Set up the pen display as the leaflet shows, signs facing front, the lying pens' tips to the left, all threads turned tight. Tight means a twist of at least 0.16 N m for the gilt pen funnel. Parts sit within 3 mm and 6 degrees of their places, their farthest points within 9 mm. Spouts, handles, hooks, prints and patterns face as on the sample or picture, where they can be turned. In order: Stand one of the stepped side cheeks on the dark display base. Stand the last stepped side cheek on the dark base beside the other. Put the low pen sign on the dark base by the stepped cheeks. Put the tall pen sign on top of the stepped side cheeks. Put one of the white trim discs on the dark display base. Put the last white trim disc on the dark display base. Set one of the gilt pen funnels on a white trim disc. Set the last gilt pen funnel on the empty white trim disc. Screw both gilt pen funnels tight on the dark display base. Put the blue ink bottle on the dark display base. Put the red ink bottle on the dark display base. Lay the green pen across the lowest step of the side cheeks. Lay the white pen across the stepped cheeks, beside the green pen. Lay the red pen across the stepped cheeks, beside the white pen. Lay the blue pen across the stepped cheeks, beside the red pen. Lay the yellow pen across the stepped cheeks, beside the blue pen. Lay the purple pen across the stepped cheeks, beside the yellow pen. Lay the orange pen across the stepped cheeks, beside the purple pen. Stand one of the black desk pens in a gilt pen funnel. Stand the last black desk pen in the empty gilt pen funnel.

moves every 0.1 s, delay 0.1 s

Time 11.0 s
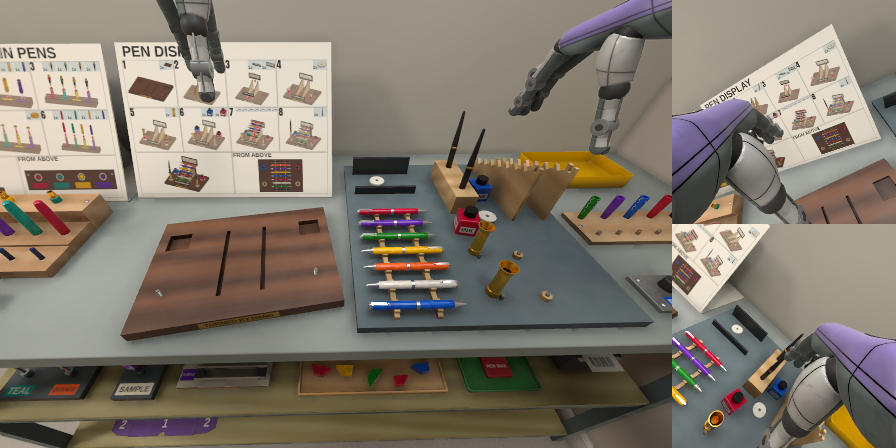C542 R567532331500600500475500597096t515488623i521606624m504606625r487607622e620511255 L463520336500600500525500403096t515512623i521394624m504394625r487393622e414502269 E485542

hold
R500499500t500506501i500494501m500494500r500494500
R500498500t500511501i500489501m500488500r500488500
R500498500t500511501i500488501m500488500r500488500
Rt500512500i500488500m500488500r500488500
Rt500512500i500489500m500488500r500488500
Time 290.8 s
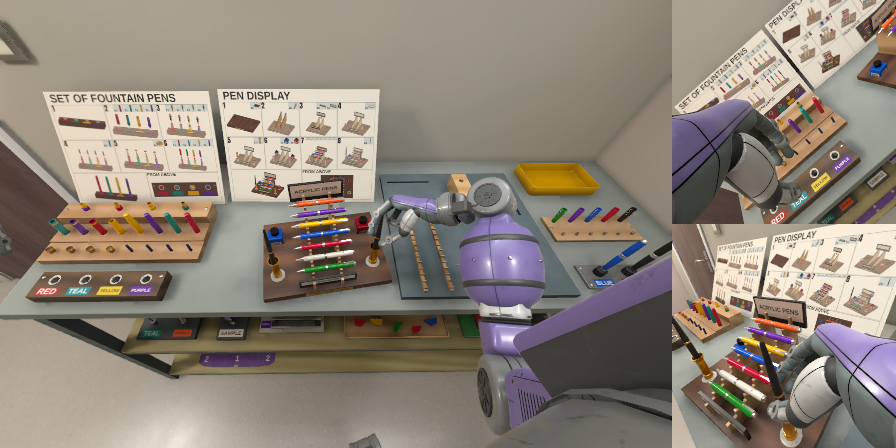C550 R523616338440574469451497587020t515529625i524564625m506564626r490541560e561603262 L374580301500600500484500401028t515475624i524432625m506432625r490460566e377530204 E479550

Rr500500505
hold
R503500502
R510500505
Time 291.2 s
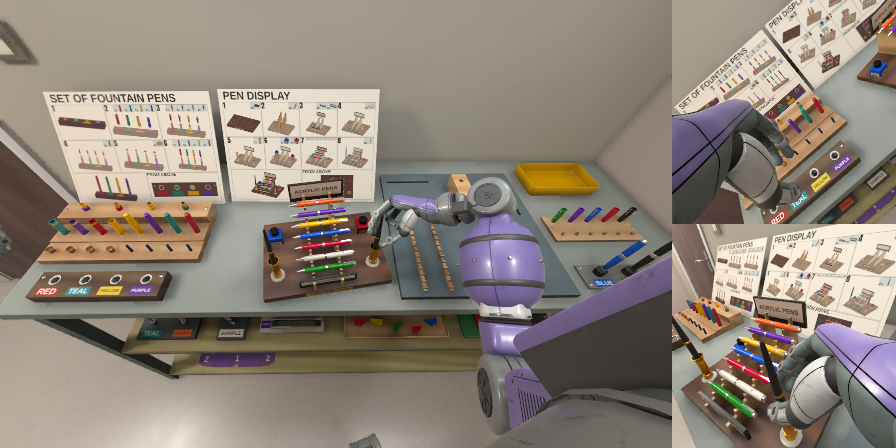C550 R524616338440574469451497587021t515529625i524565625m506565626r490540566e561603262 L374580301500600500484500401028t515475624i524432625m506432625r490460566e377530204 E479550

R515495508t500496500i500504500m500504500
R516487508
R510472506501500499500e505494514
R502454504502499499500e503493519
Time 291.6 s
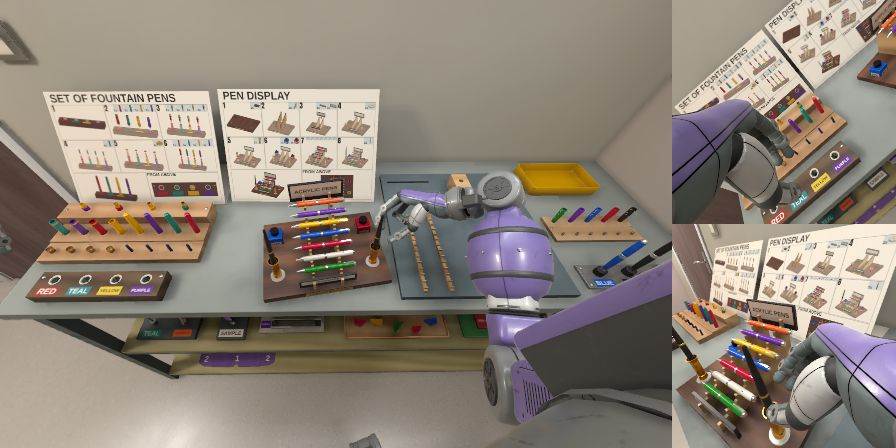C550 R529612341440574469451497587027t515526625i524568625m506568626r490540566e564601267 L374580301500600500484500401028t515475624i524432625m506432625r490460566e377530204 E479550

R488447504506496497500
R474455505512491493500
R463470507517487492500
R458489508520483492500
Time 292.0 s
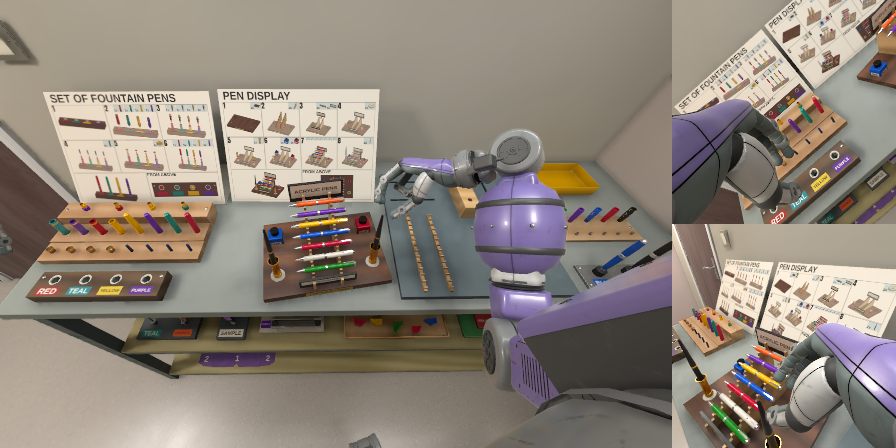C550 R522592343448582475443489582028t515525625i524568625m506569626r490540566e563598277 L374580301500600500484500401028t515475624i524432625m506432625r490460566e377530204 E479550

R457507508521479494500
R456518509522474496500
R457526509522469499500e483497512
R458532509523463502500e480494517
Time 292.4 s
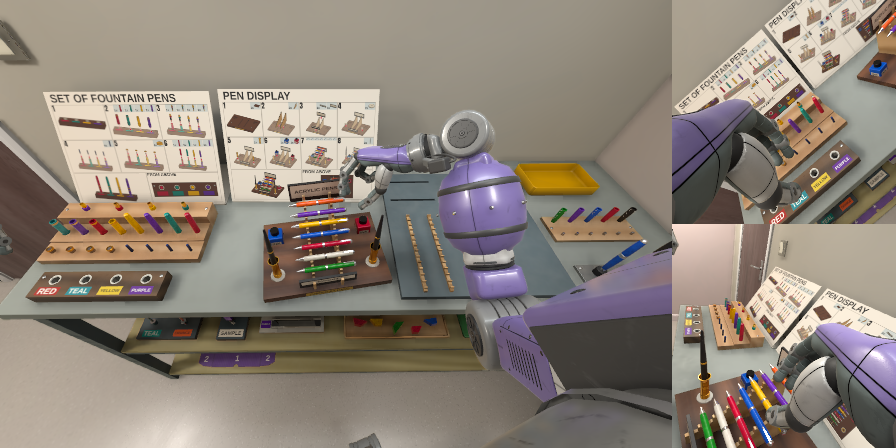C550 R505596347462592486419474553028t515525625i524568625m506569626r490540566e558596283 L374580301500600500484500401028t515475624i524432625m506432625r490460566e377530204 E479550

R462534508521458505500e479488525
R468532508516456507500e478479535
R476526507512461508500e477473537
R485517505508471506500e480475530
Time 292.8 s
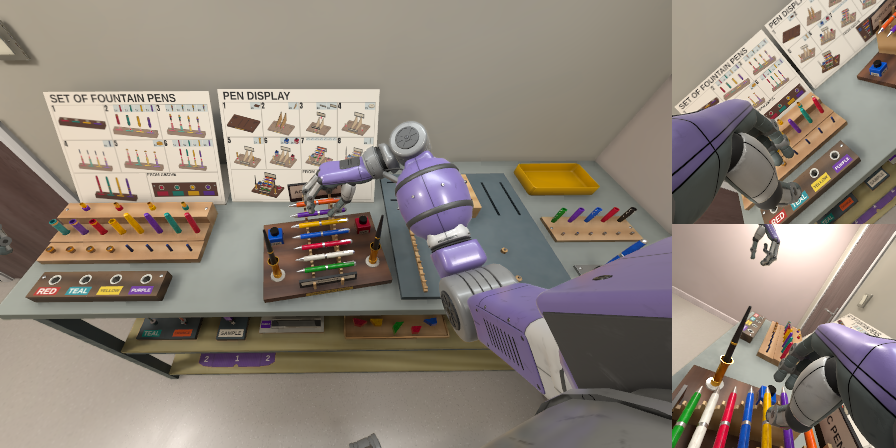C550 R490610351462592488409460489028t515525625i524568625m506569626r490540566e548588296 L374580301500600500484500401028t515475624i524432625m506432625r490460566e377530204 E479550

R492509502504483503500
R497505500501493501500
hold
hold
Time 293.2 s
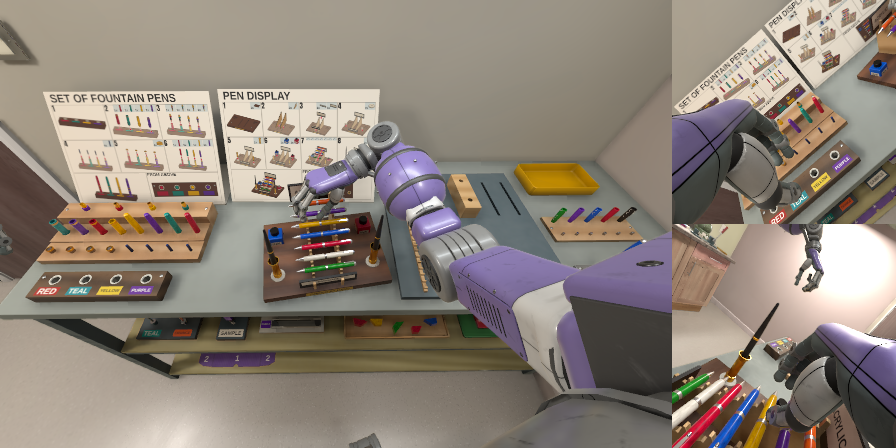C550 R486614352460590484416457467028t515525625i524568625m506569626r490540566e545583301 L374580301500600500484500401028t515475624i524432625m506432625r490460566e377530204 E479550

hold
hold
R501503501
R501505501
R500505501
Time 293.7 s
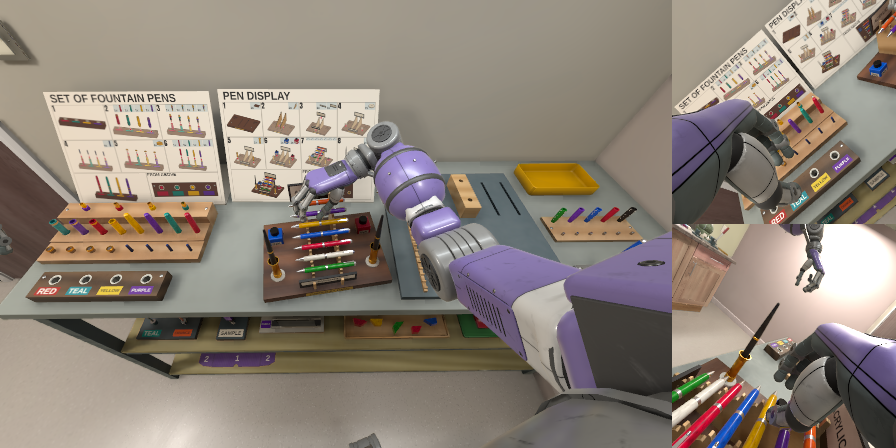C550 R487614352460590484416457467028t515525625i524568625m506569626r490540566e545583301 L374580301500600500484500401028t515475624i524432625m506432625r490460566e377530204 E479550

R500504501
R500504501t499499500
R499504501t499498500
R499504501
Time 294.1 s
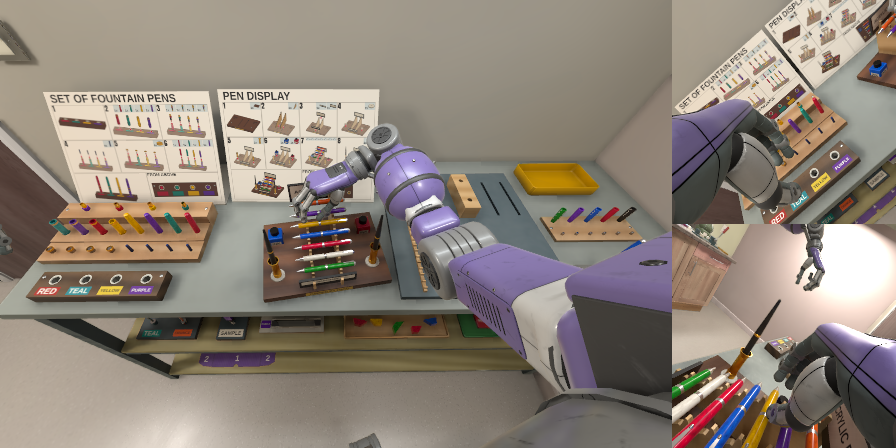C550 R487615352460590485416457467025t516528624i524568625m506569626r490540566e544583302 L374580301500600500484500401028t515475624i524432625m506432625r490460566e377530204 E479550

R499504501t498496500
Rt498494501
Rt497493501
hold
Rt496492502
Rt496491502
R500502501t496490502
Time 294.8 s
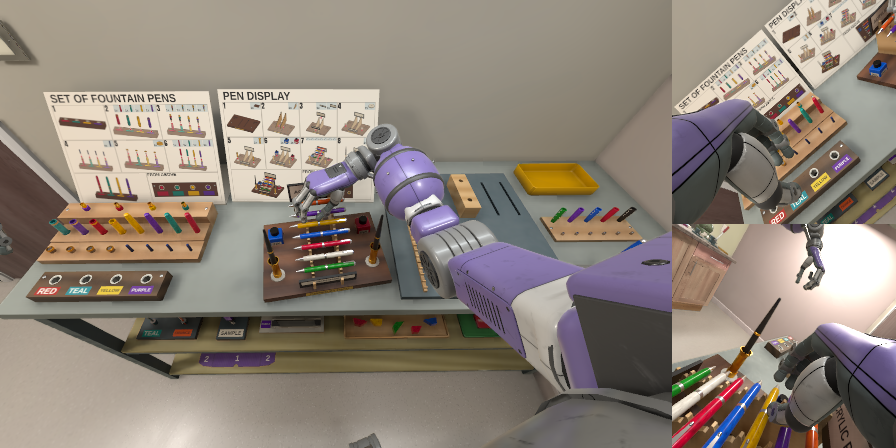C550 R487616353460590484416457467024t517529624i524568625m506569626r490540566e544583302 L374580301500600500484500401028t515475624i524432625m506432625r490460566e377530204 E479550

hold
R500502501t496489501
hold
Rt500498500
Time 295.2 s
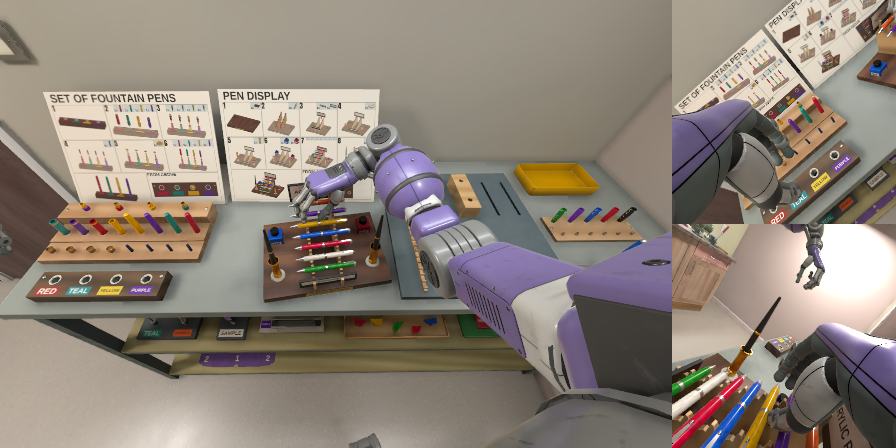C550 R487616353460590484416457467033t513521625i524568625m506569626r490540566e544583302 L374580301500600500484500401028t515475624i524432625m506432625r490460566e377530204 E479550

Rt500501500
Rt501502500
Rt501503500
Rt501503500
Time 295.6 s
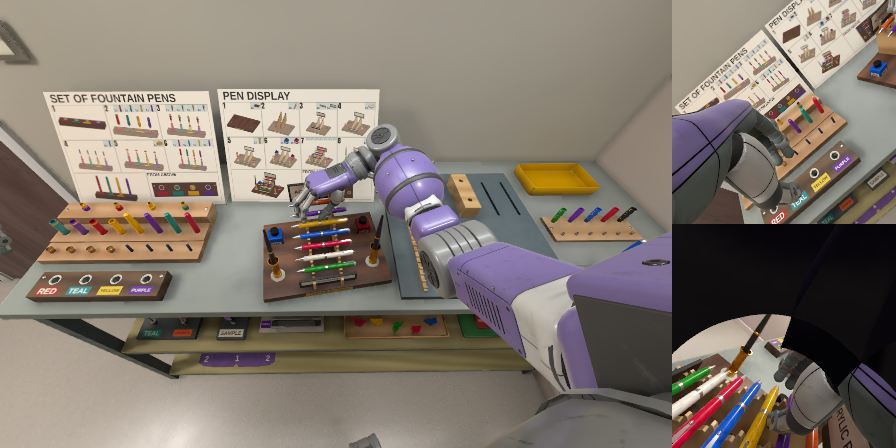C550 R487616353460590484416457467032t514521625i524568625m506569626r490540566e544583302 L374580301500600500484500401028t515475624i524432625m506432625r490460566e377530204 E479550

Rt501504499
hold
Rt501503499
Rt501501500
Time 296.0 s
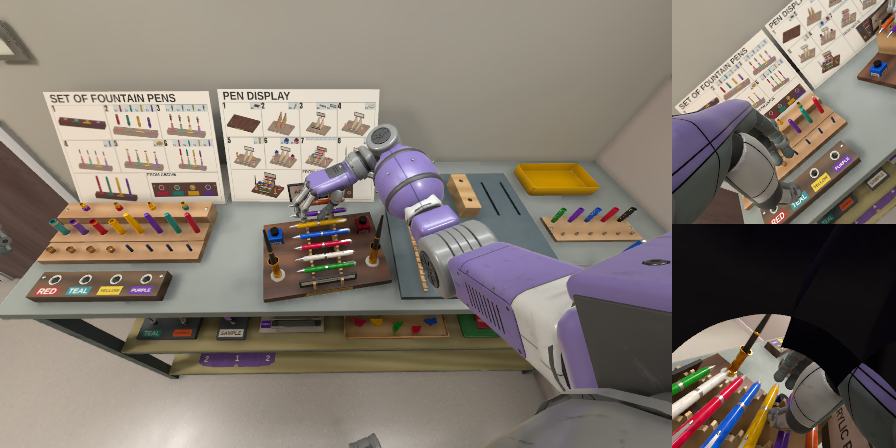C550 R487616353460590484416457467029t514525624i524568625m506569626r490540566e544583302 L374580301500600500484500401028t515475624i524432625m506432625r490460566e377530204 E479550

hold
hold
R500500500
hold
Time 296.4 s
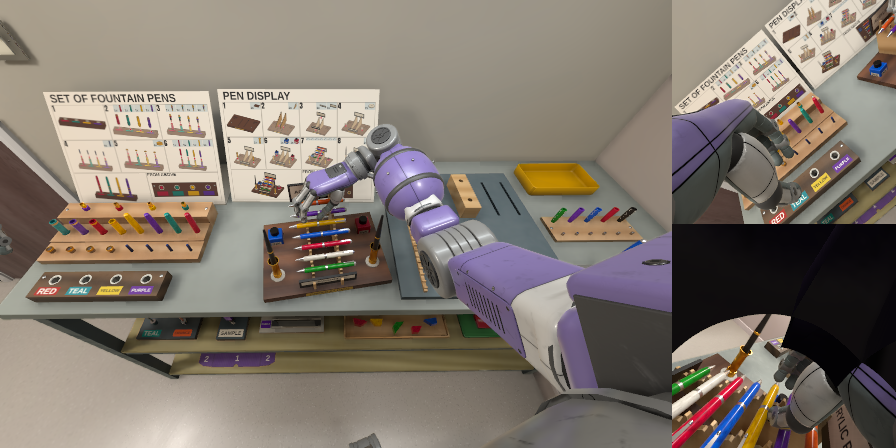C550 R487616353460590485416457467028t514525624i524568625m506569626r490540566e544583302 L374580301500600500484500401028t515475624i524432625m506432625r490460566e377530204 E479550

R501500500t501500500
R502499500
R502499500
R502499499
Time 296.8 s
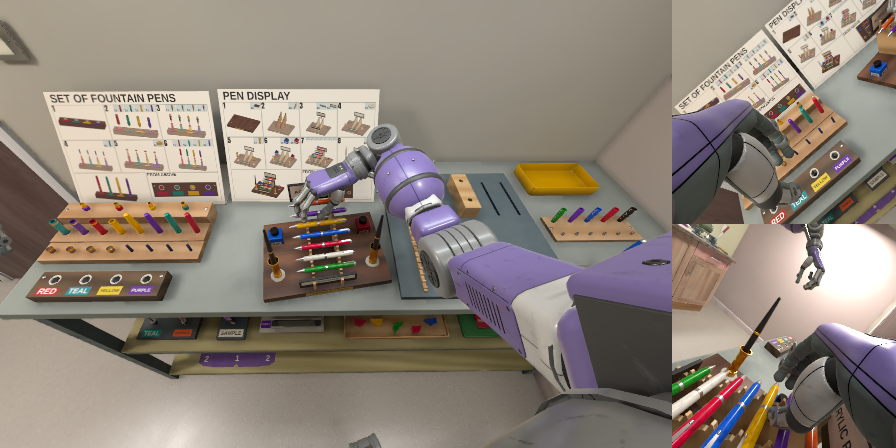C550 R487615353460590485416457467028t515525624i524568625m506569626r490540566e545583302 L374580301500600500484500401028t515475624i524432625m506432625r490460566e377530204 E479550

R502498499
R501498499
hold
hold
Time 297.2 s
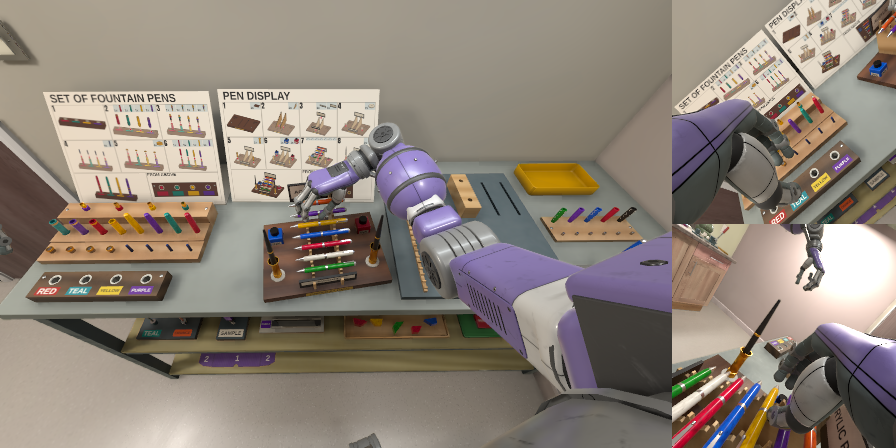C550 R488615352460590485416457467028t515525624i524568625m506569626r490540566e545583302 L374580301500600500484500401028t515475624i524432625m506432625r490460566e377530204 E479550

hold
R500500498
R500500497
hold
R500501500
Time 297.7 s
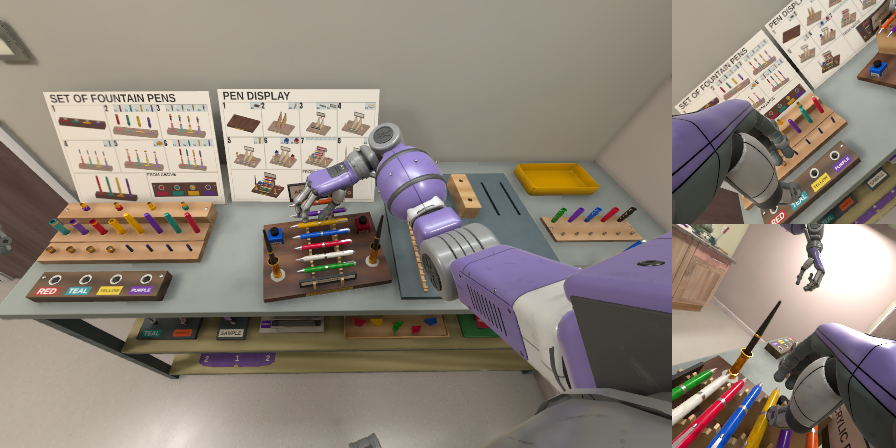C550 R488615352460590484416457467028t515525624i524568625m506569626r490540566e545584301 L374580301500600500484500401028t515475624i524432625m506432625r490460566e377530204 E479550

R500501502
R500501502
R500502502
Rt499499500
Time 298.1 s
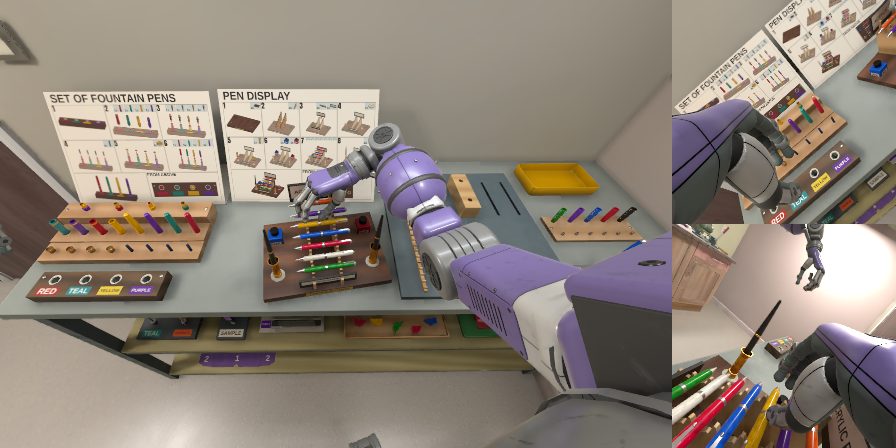C550 R488615352460590484416457467027t516526624i524568625m506569626r490540566e545583302 L374580301500600500484500401028t515475624i524432625m506432625r490460566e377530204 E479550

R500501501
hold
hold
Rt499497501
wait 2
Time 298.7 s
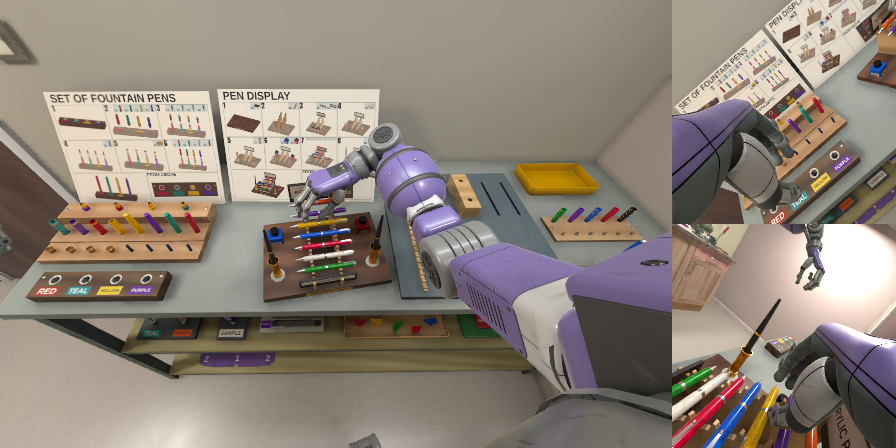C550 R488615353460590485416457467027t514526624i524568625m506569626r490540566e545583302 L374580301500600500484500401028t515475624i524432625m506432625r490460566e377530204 E479550

R501501501
hold
R501500502t501499500
Rt502499500
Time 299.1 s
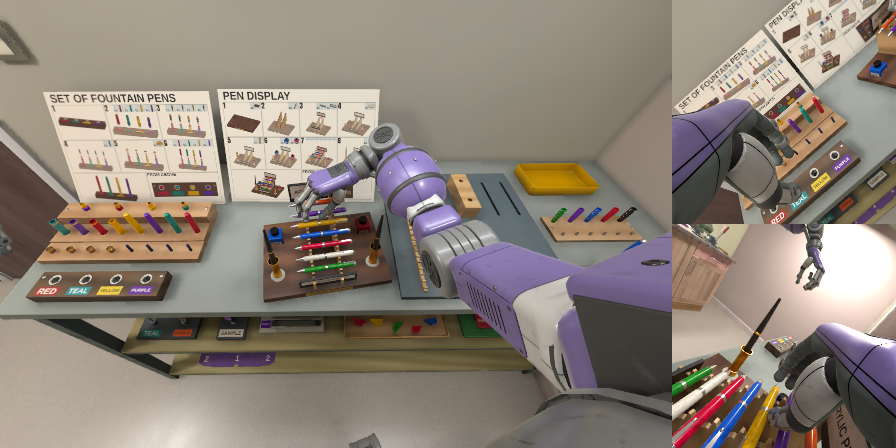C550 R488616353460590484416457467029t514524625i524568625m506569626r490540566e545582302 L374580301500600500484500401028t515475624i524432625m506432625r490460566e377530204 E479550

R501500501t501501500
hold
hold
hold
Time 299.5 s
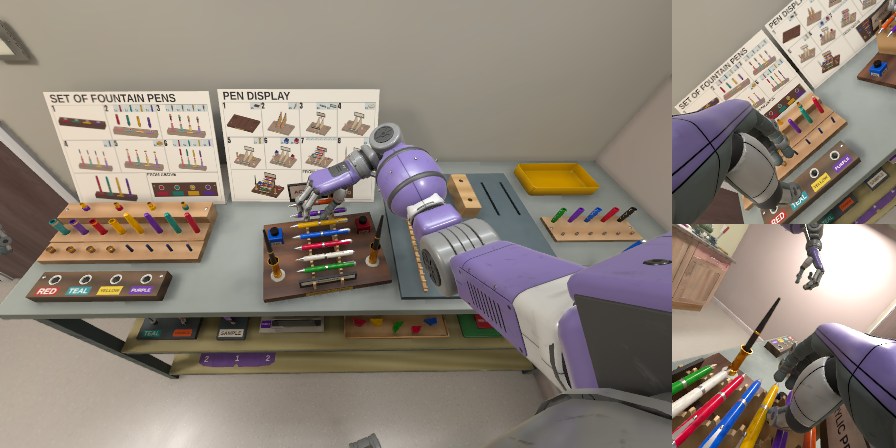C550 R488615353460590484416457467029t515525625i524568625m506569626r490540566e545582303 L374580301500600500484500401028t515475624i524432625m506432625r490460566e377530204 E479550

R500495499
R500491497501497498500
R499493494505486492500
R497498492509473485500
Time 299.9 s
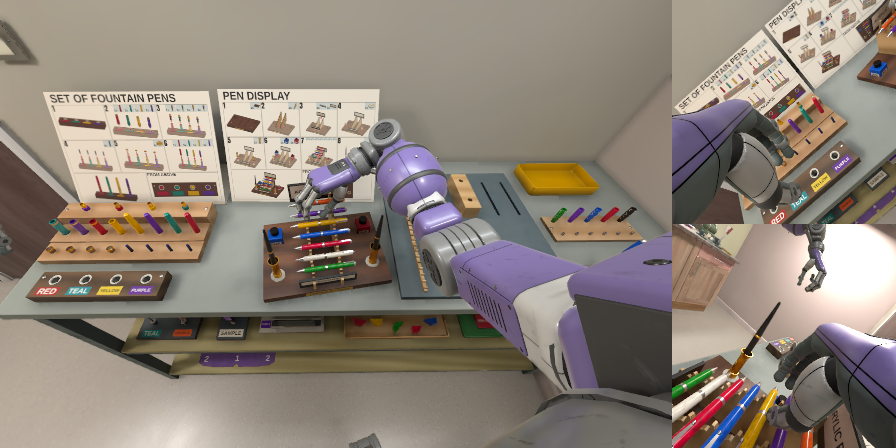C550 R488613352466593484417462459028t515525625i524568625m506569626r490540566e544581304 L374580301500600500484500401028t515475624i524432625m506432625r490460566e377530204 E479550

R496500491513465482500e482469524
R497501491516462482500e487469521
R499503490518464485500e496476515
R499504490518466488500e502481511
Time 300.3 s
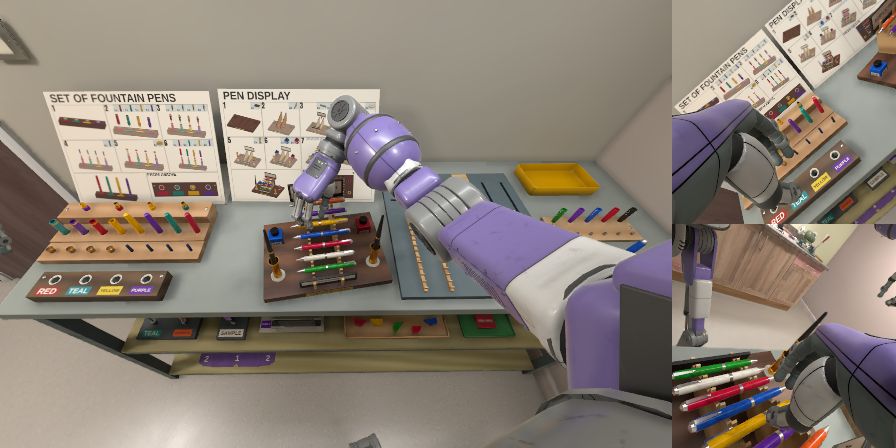C550 R488614349496600497445495417028t515525625i524568625m506569626r490540566e539569312 L374580301500600500484500401028t515475624i524432625m506432625r490460566e377530204 E479550

R500508492512477492500e503490507
R500509495505489496500e502497503
R500506498
hold
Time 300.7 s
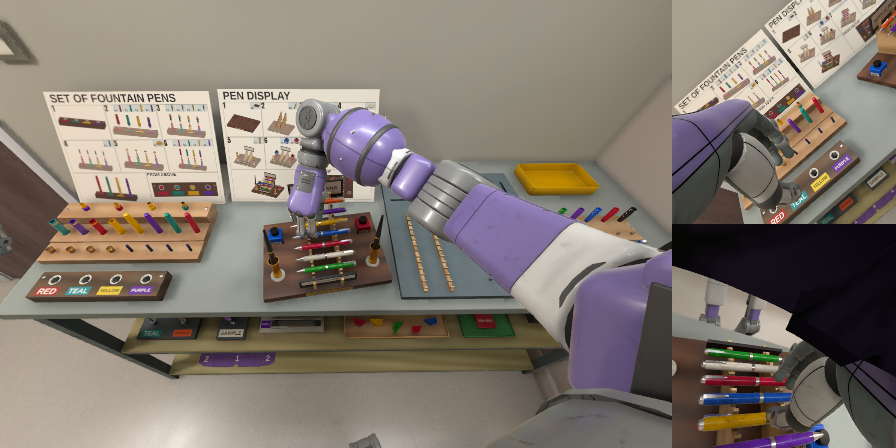C550 R489617347503600508465509407028t515525625i524568625m506569626r490540566e540566314 L374580301500600500484500401028t515475624i524432625m506432625r490460566e377530204 E479550

hold
hold
R500501500
R500502501
R500502502
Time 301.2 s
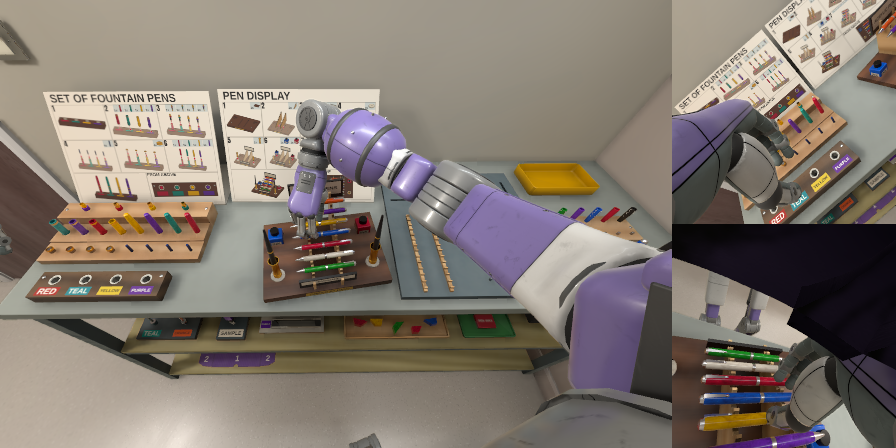C550 R489617347503600508464508407028t515525625i524568625m506569626r490540566e540566314 L374580301500600500484500401028t515475624i524432625m506432625r490460566e377530204 E479550

R500502503
hold
R500501502
R500501502
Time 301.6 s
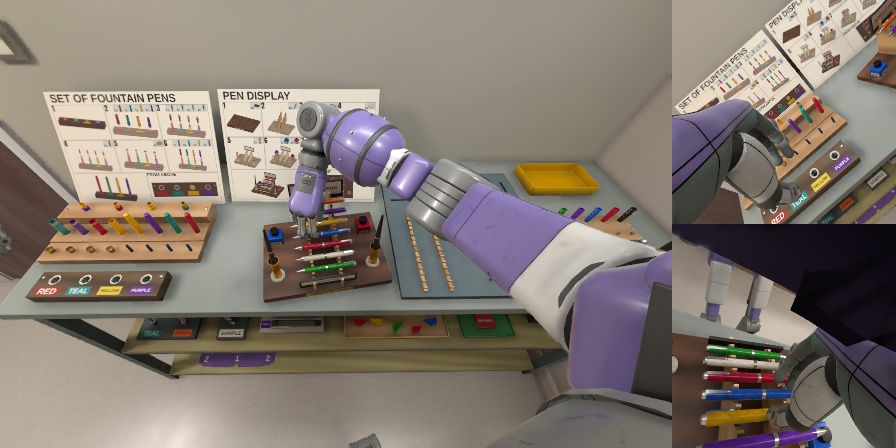C550 R489618348503600508464508407028t515525625i524568625m506569626r490540566e539566314 L374580301500600500484500401028t515475624i524432625m506432625r490460566e377530204 E479550

R500501502
hold
R500500501
hold
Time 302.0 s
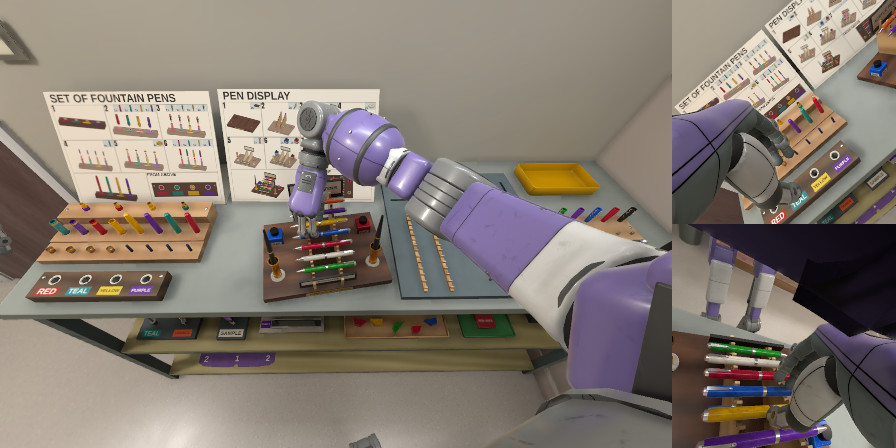C550 R489618348503600508464508407028t515525625i524568625m506569626r490540566e539565314 L374580301500600500484500401028t515475624i524432625m506432625r490460566e377530204 E479550

hold
R499499498
R499499496
hold
R500500498
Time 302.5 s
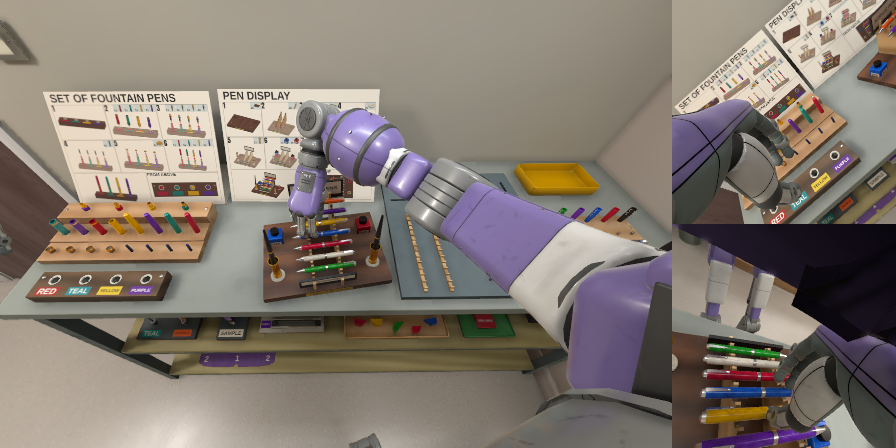C550 R488618347503600508464509407028t515525625i524568625m506569626r490540566e539566314 L374580301500600500484500401028t515475624i524432625m506432625r490460566e377530204 E479550

R500501500
hold
R500501502
R501502502
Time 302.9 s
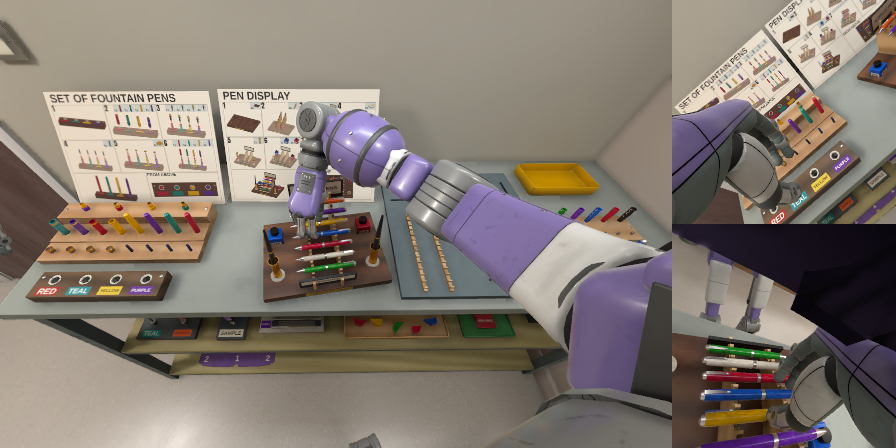C550 R488618347503600508464508407028t515525625i524568625m506569626r490540566e539566314 L374580301500600500484500401028t515475624i524432625m506432625r490460566e377530204 E479550

R501502502
R500501502
hold
Rt501500500
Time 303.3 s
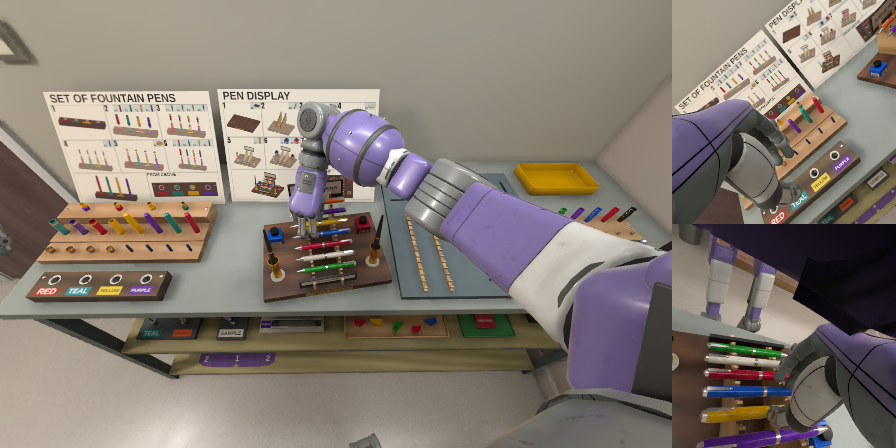C550 R489618348503600508464509407028t515525625i524568625m506569626r490540566e539565314 L374580301500600500484500401028t515475624i524432625m506432625r490460566e377530204 E479550

Rt501500499
hold
hold
hold
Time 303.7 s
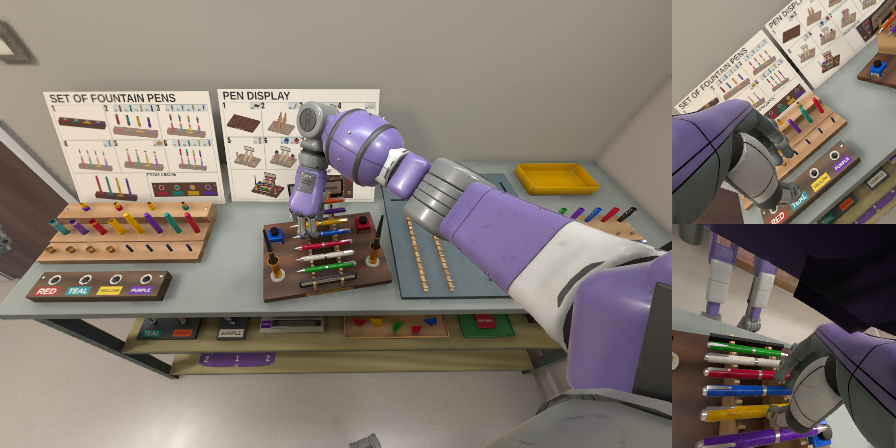C550 R489618348503600508464509407028t515526624i524568625m506569626r490540566e539565314 L374580301500600500484500401028t515475624i524432625m506432625r490460566e377530204 E479550

R501501500
R501501501
Rt500499501
R500501501
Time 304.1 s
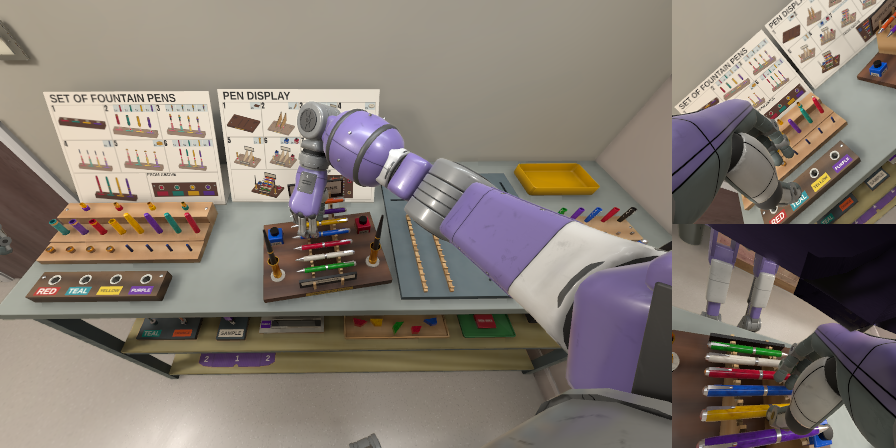C550 R489619349503600508464508407028t515526624i524568625m506569626r490540566e539565314 L374580301500600500484500401028t515475624i524432625m506432625r490460566e377530204 E479550

hold
hold
hold
R500499500
R500496500t500501500
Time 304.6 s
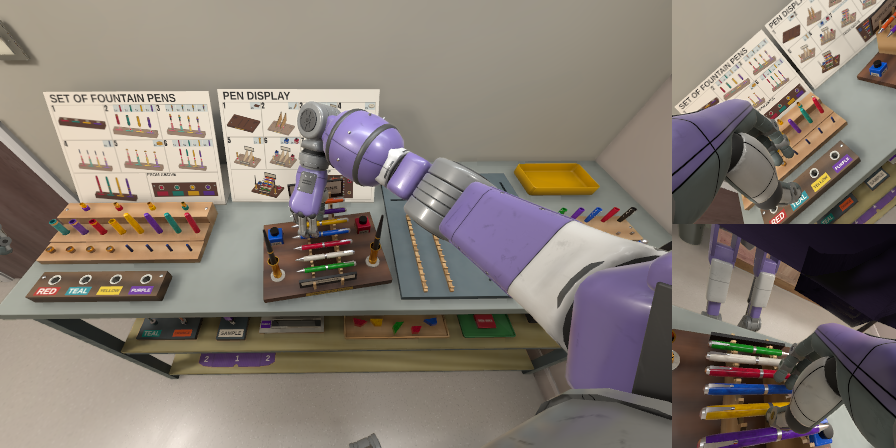C550 R489619349503600508464509407029t515525625i524568625m506569626r490540566e538565314 L374580301500600500484500401028t515475624i524432625m506432625r490460566e377530204 E479550

R501491499
R502485498t500498500i500502500m500502500
R507479498t500492500i500508500m500508500e515492505
R515474499t500487500i500513500m500513500e525485508
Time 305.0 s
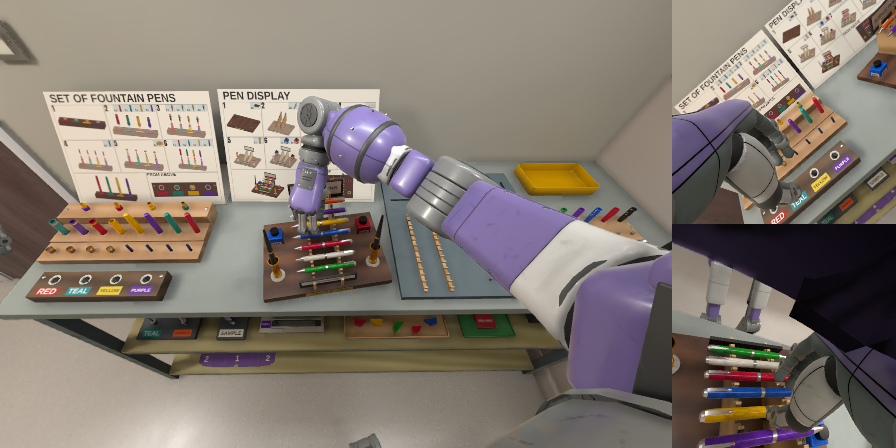C550 R489614348503600508464508407031t515524625i524570625m506570626r490540566e542564315 L374580301500600500484500401028t515475624i524432625m506432625r490460566e377530204 E479550

R532472500t500487500i500513500m500513500e540479508
R548472502e551474506
R557475503e553475501
R559479504e550477496
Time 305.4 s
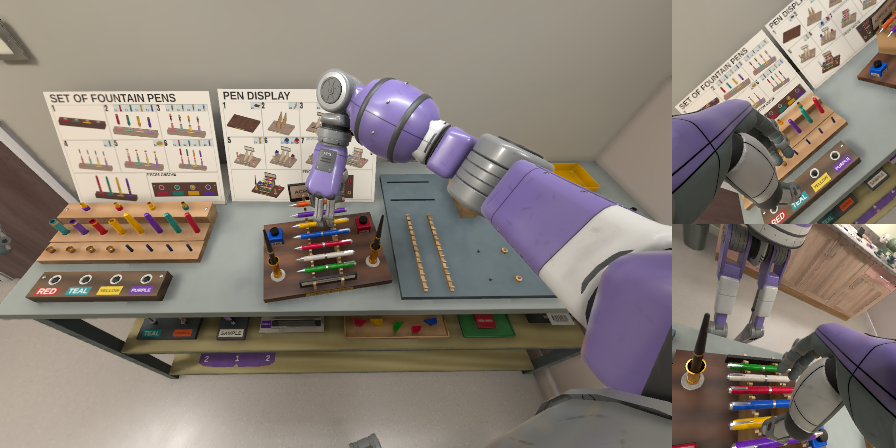C550 R504602348503600509464509407058t515510625i524584625m506584626r490540566e561554318 L374580301500600500484500401028t515475624i524432625m506432625r490460566e377530204 E479550

R554487503e541484493
R543496502
R526507501
R510514501
